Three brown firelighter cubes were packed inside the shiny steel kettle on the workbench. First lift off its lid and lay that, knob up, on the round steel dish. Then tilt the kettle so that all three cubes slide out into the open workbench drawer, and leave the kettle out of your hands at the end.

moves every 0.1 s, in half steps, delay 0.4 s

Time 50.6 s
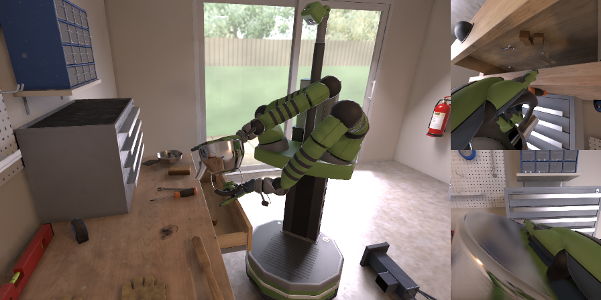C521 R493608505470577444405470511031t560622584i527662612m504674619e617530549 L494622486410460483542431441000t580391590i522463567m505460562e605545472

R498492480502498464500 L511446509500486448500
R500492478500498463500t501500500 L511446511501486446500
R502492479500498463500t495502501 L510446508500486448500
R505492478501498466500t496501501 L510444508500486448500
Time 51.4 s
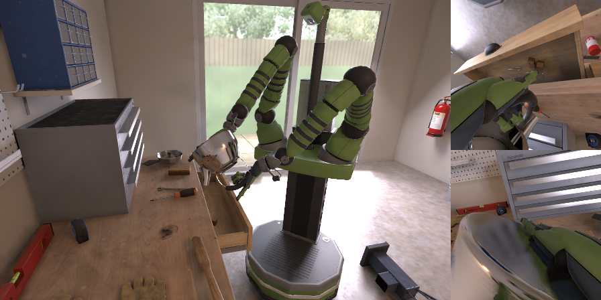C521 R493604502511580440402517504033t567620585i527662612m504674619e565487573 L501615483403503478510417446000t580391590i522463566m505460562e618517482

R494476472485516474500 L476422486478504458500
R493482471483518478500t501500500 L471428486476506464500e462488530
R491488470484516480500 L469438487476506468500
R492494473487516484500 L469448491478506474500
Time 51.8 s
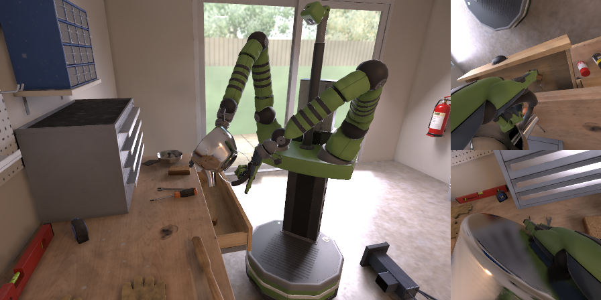C521 R493601500530572438408540501031t562622585i527662612m504674619e536483592 L503609481407525475490414449000t580391590i522463566m505460562e627513481

R492498473490512487500 L473458497482502480500
R497502475495510491500 L478470502485500483500
R500506480 L484480508
hold
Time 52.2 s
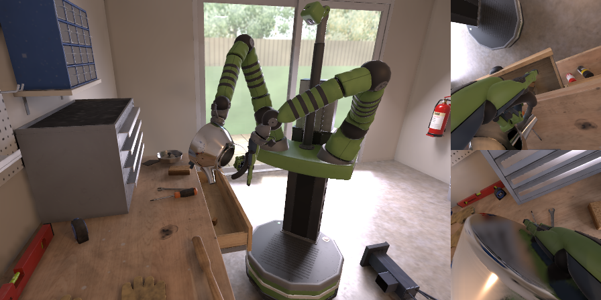C521 R491595497537557427417555502031t563622585i527662612m504674619e522486603 L501600476411540477471412461000t580391590i522463566m505460562e627513481

L490490518
R506508485
hold
hold
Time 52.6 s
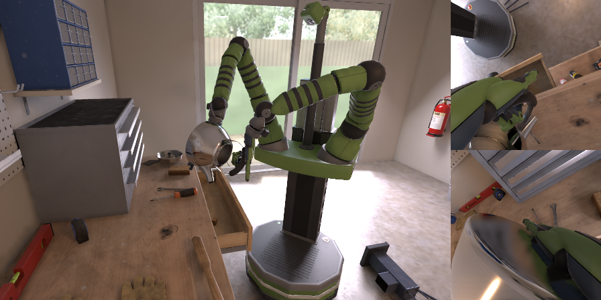C521 R489593495537549421421561501031t563622585i527662612m504674619e516488606 L498595473414545478462413469000t580391590i522463566m505460562e624514482

R502510484503504499500t501499499 L487490516492496492500
R498510480498506495500t502499499 L483484510489498489500
R495510476493510491500t502499499 L476478505484500487500
R492508473491512490500t503499500 L471474501480500485500
R490506472488512486500t501499500 L469472502476502484500
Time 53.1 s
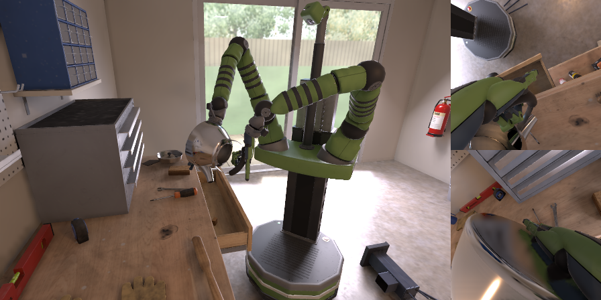C521 R489593494536549421421561501031t563622585i527662612m504674619e516488606 L498595473414545478462413470000t580391590i522463566m505460562e624514482

R489502469485514485500t503498500 L465468501474504480500
R483502467479516483500t504498500 L461466501470506479500
R482498466474520480500t508496499 L454464501466510477500
R479496467471524481500t499500500e456530482 L452462502462512478500
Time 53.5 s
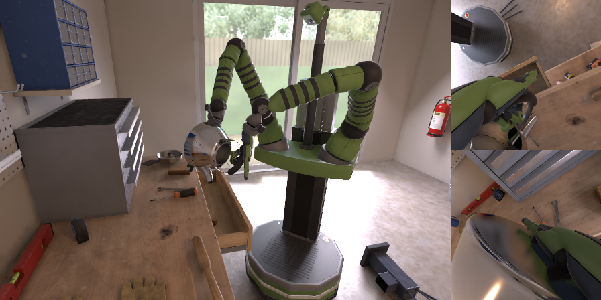C521 R488593493536544418423564501032t565621584i527662612m504674619e512490606 L497593471415548479458413475000t580391590i522463566m505460562e621514483

R480494470471526481500t494502500e464528476 L453460504459512479500
R480498474471528486500t496501501e470524468 L455460509456512480500
R494492472470526488500t497501501 L460462507456514480500
R500488474469528487500 L467460512458518482500
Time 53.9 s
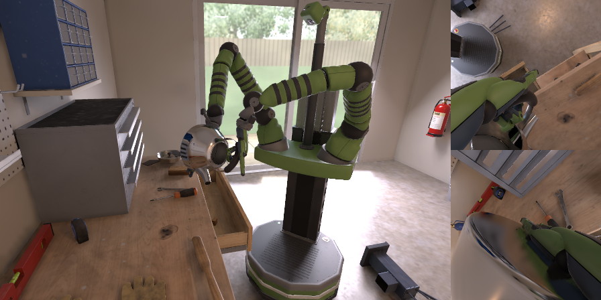C521 R486593488535526410431573494034t569619584i527662612m504674619e503495607 L492589466418553478447415492000t580391590i522463566m505460563e615515486

R504486476469528487500t498501500 L470464516457520484500
R507486479470530488500 L472464521459522485500
R508484480471532486500t499501500 L475466524458524487500
R510484480471532486500t499501500 L477468525460524488500
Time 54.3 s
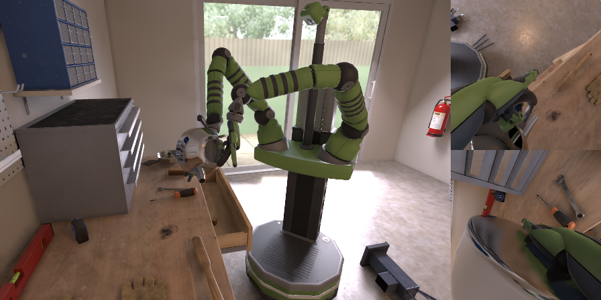C521 R481592485524502403440578486033t565620584i527662612m504674619e494501605 L485582464422557475439423516000t580391590i522463566m505460563e606515493

R510482480471532486500 L478470528460526488500
R508480480472532484500t502500500 L478472528460526486500
R508480482473532482500 L479474530460526486500
R508478482473530482500t500501500 L478474532460526486500
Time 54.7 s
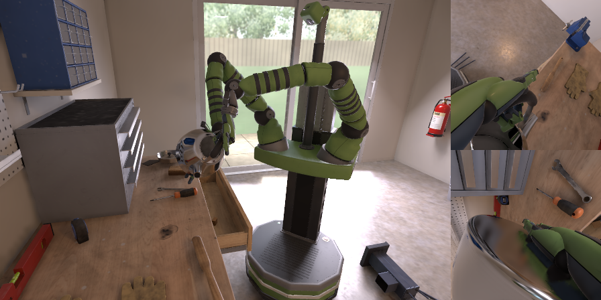C521 R481590483509479403444580478032t563621585i527662612m504674619e488507599 L481576464423558473436434541000t580391590i522463566m505460563e601514498

R508478482471528481500 L480476533460526486500
R504478480469528481500 L481478535460524486500
R504476480468526478500t493503501 L481482535459522485500
R504476480466522477500 L483484536457520484500
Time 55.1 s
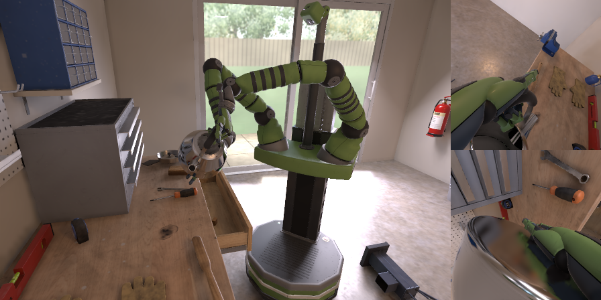C521 R481587481491460409446579470032t565621585i527662612m504674619e483515591 L477570466424559474440450563000t580391590i522463566m505460563e598513503

R503476482466518477500t498500500 L486488538457518484500
R502478484464514478500 L488490538456516486500
R504484486467512480500t505498500 L491494537458512487500
R505496489470508483500t505498500 L492498534459510489500
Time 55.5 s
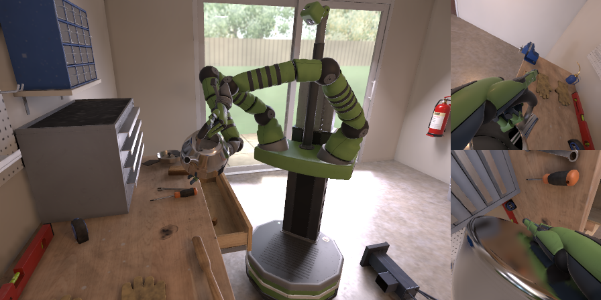C521 R481585480474444422449577462031t562622585i527662612m504674619e479524581 L474566470425560472447471579000t580391590i522463566m505460563e596512508

R505510493478506486500t504499500e494544467 L497500529466506492500
R504528500485502489500t501500500e494544472 L500500520474504496500
R501542509492500492500t501500500 L504498512484502498500
R493552523497500497500 L503494508
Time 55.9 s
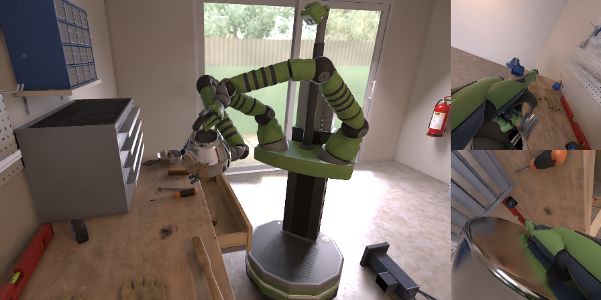C521 R481583480462432437452572450030t559623585i527662612m504674619e476534573 L471563473428561466453492588000t580391590i522463566m505460562e593511515

R474546537t499500500 L503494503i501498495
R452530554 L501496498498502499500
R429514566 L496500490498504499500
R409500577 L488506478500510500500
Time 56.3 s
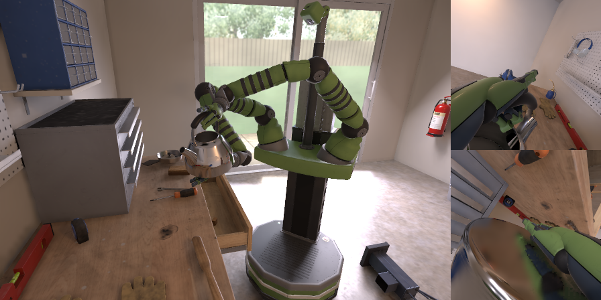C521 R481586480456427449455568441031t564622585i527662612m504674619e475542568 L470563477429557458456511589000t579391591i521464566m504460562e590511519

R398492583e484458591 L475516461500516500500
R395488586 L455536440499522502500
R398488583 L443546424498528504500
R405488577 L435550412498534506500
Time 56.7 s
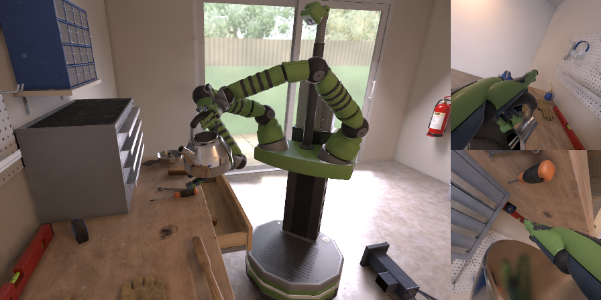C521 R473593487455427449456568441031t563622585i527662612m504674619e471545573 L469563477429555457457513589000t579391591i522464566m504461562e590511519

R419490566 L433546407498538506500
R441490549 L431544406498538506500
R462494534 L432546409497536507500
R482496516 L434548414497534507500
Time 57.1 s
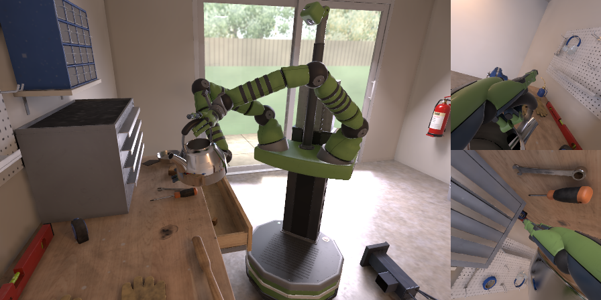C521 R456591501455427449456568441031t563622585i527662612m504674619e469537589 L462569469424554465467513593000t579391591i522464566m504461562e588517514

R494496508 L442554426496528509500
L451558445495522511500
L463564465496514514500
L473564482496506514500
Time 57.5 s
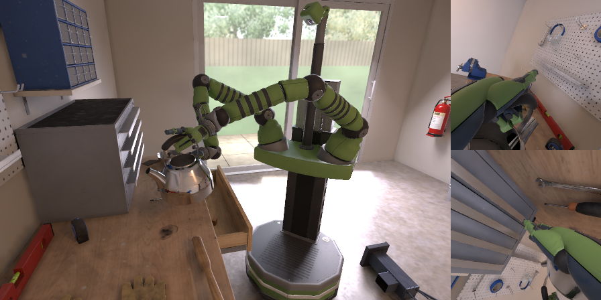C521 R444591511455427449456568441031t563622585i527662612m504674619e469533599 L448578454416551481486514598000t579391591i522464566m504461562e583529504

L482558490496502514500
L493546497497500512500
L498536499496500509500
L504528502497500507500
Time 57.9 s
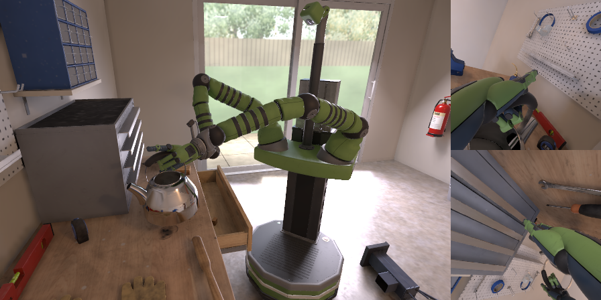C521 R443590512455427449456568442031t563622585i527662612m504674619e469533600 L439587445412547491499515599000t579391591i522464566m504461562e578546499

L505524504498500506500
L506516502
L506508500498500504500
hold
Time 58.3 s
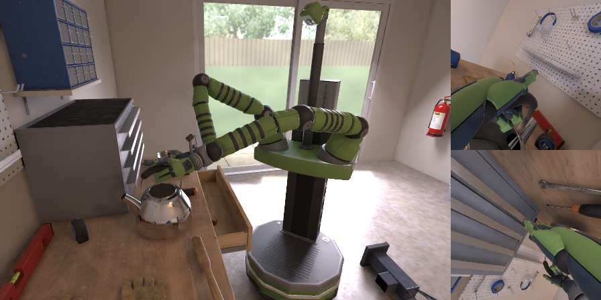C521 R443590512455427449456568442031t563622585i527662612m504674619e469533600 L435597443408540492499517599000t579391591i522464566m504461562e575556499

hold
hold
hold
L504500500
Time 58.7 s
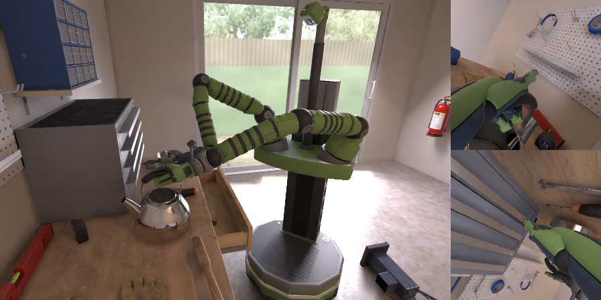C521 R443590512455427449456568441031t563622585i527662612m504674619e469533600 L435601443407537492498518598000t579391591i522464566m504461562e574558498

hold
hold
R504496500
hold
hold
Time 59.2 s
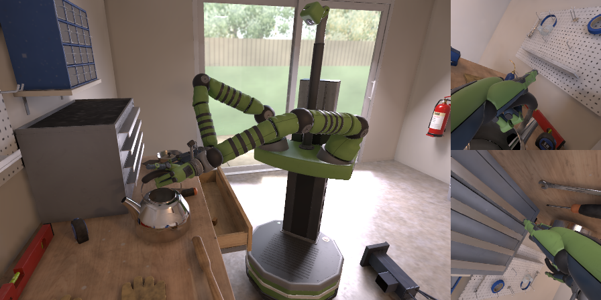C521 R443590512455427449456568441031t563622585i527662612m504674619e469533600 L435601443408537491498519598000t579391591i522464566m505461562e574558498

L504494500501500498500
hold
hold
hold
L506494502501500498500
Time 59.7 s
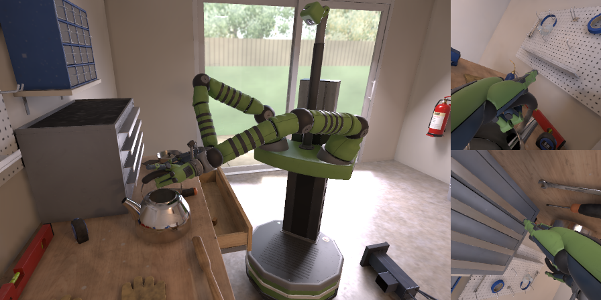C521 R443590512455427449456568441031t563622585i527662612m504674619e469533600 L435601443408537491498519598000t579391591i522464566m505461562e574558498

hold
hold
hold
hold
hold
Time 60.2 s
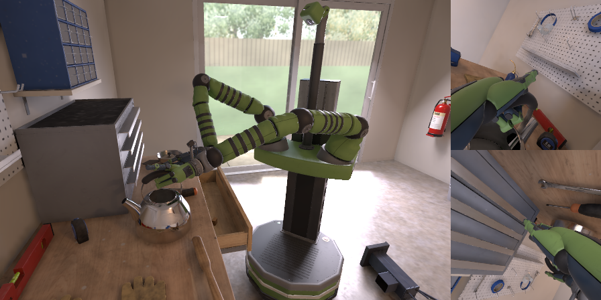C521 R443590512455427449456568441031t563622585i527662612m504674619e469533600 L435602443408539491499519598000t579391591i522464566m504461562e574558498

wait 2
L506494502501500498500
L504498502500500500500i500499497m501499497
Li499498515m501502517
Li499478544m500485551
Li500460551m500459564
R503498499 Li501457537m499454547
Li502469515m500468519
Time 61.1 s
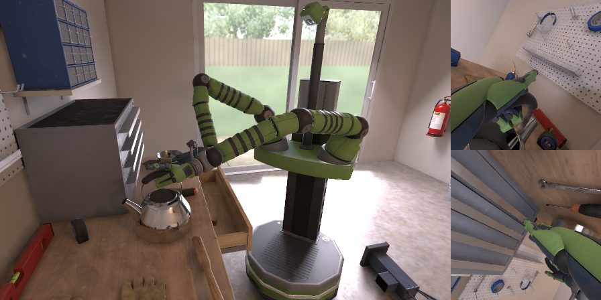C521 R443590512455427449456568441031t563622585i527662612m504674619e469533600 L435602443408539492499519598000t579391591i522465567m505461562e574558498

Li501488503m500488504
Li500498500
L506498500
L512494498500500504500i500502500
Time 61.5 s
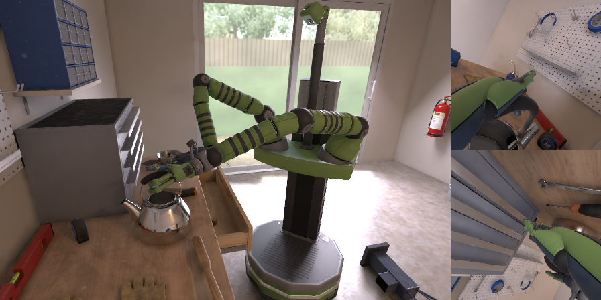C521 R443590512455427449456568441031t563622585i527662612m504674619e469533600 L435601443408539492499519598000t574388591i522425621m505423627e574558498

L521490496499500508500
L539482490
L557474489500500504500
L575466492
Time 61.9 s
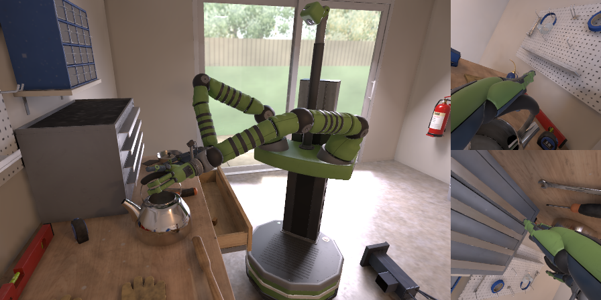C521 R443590511455427449456568441031t563622585i527662612m504674619e469533600 L436602443408539492499519598000t574388591i522419622m505417629e574558498

L592460497
L607456503
L617454510
L624456515
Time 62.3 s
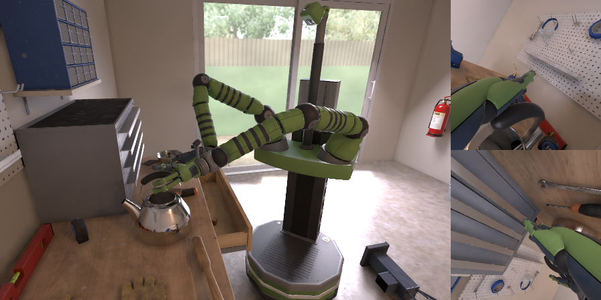C521 R443590511455427449456568441031t563622585i527662612m504674619e469533600 L442599441407536491498519598000t574388591i522420622m505417629e578553495

L629462519
L632468522
L626474524
L604480521
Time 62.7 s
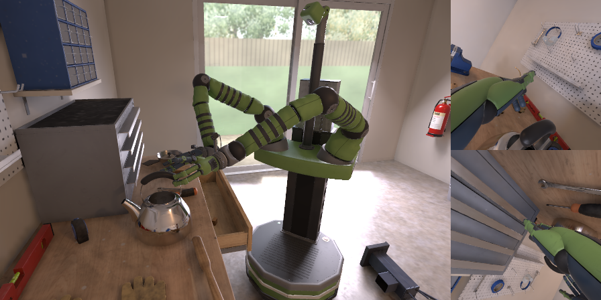C521 R443590511455427449456568441031t563622585i527662612m504674619e469533600 L459592441407535491498519598000t574388591i522420622m505417629e591537488

L573486517
L541492511
hold
hold
